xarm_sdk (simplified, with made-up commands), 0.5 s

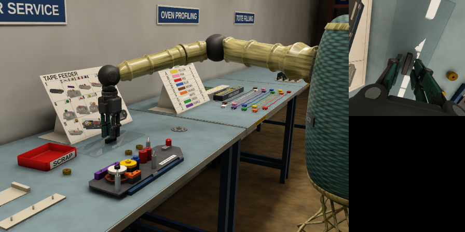R 844 -414 43, 0 0 -100, -89 45 0, 30. Base. Camera 550 985 488, 3 -97 -25, -100 -3 2
arm.set_servo_cartesian([843.8, -413.7, 42.9, 179.9, 0.0, -117.0])
arm.set_gripper_position(226)
base.move(0.0, 0.0, 0.0)

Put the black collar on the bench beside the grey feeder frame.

arm.set_servo_cartesian([827.5, -347.6, 92.3, 179.7, -0.3, -98.2])
